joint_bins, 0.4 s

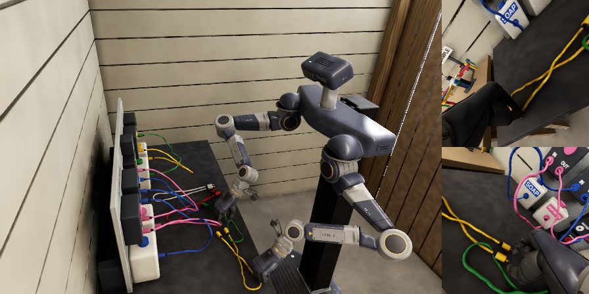R joints 12 78 -111 98 35 -68 91, 448 39 50, 0 0 -100, 97 24 0, 11, tips 15 28 124, 15 65 125, 7 44 74, -10 40 66, -21 39 59. L joints 98 63 -121 118 19 -54 47, 385 323 17, -1 11 -99, -100 -7 0, 0, tips 15 -42 125, 17 -51 126, 6 -45 63, -10 -43 56, -22 -42 51. Torso joints 600. Base. Camera 733 996 1014, -23 -83 -51, -97 25 2

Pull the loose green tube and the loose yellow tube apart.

117 121 124 117 122 131 132 34 128 128 128 128 128 128 128 128 128 128 128 128 128 128 128 128 128 128 128 128 128 128 0 128 128 128 128 128 128 128 128 128 128 128 128 128 128 128 128 128 128 128
